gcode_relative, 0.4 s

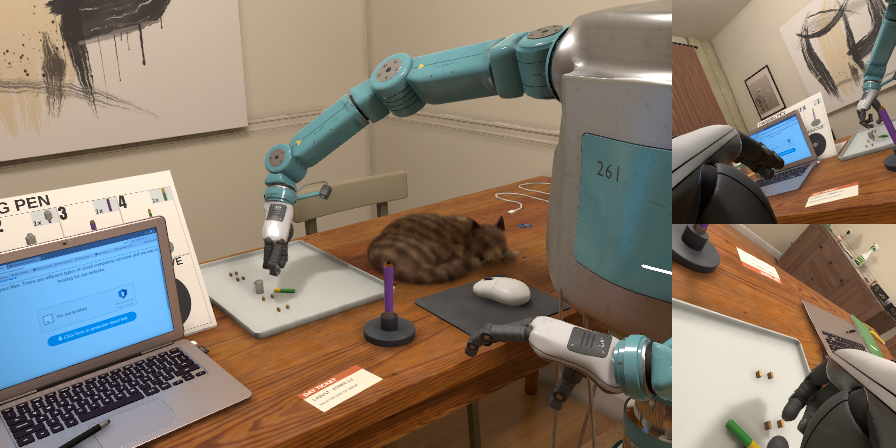R 427 -575 47, 7 -5 -100, 60 80 0, 8, tips 17 30 106, 18 64 108, 6 43 74. L 342 27 113, 12 -66 -74, -61 54 -58, 96, tips 15 12 123, 21 -106 124, 4 -106 125. Base. Camera 823 566 535, -40 -86 -31, -90 43 -4

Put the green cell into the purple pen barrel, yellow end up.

T1 G91 G1 X-0.5 Y-0.7 Z-22.9 A0.0 B0.0 C0.0 S8.4
